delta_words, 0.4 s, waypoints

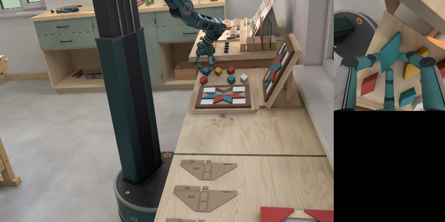R 154 605 1722, 0 100 0, 98 0 -19, 37, tips 0 -29 152, 25 15 152, -19 11 149. Base. Camera 635, -5 43 90, 99 11 0

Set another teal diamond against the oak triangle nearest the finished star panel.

R right 1 up 29 near 2 tipaway 0 close 15t500508498i491495497m501500500 B500500500
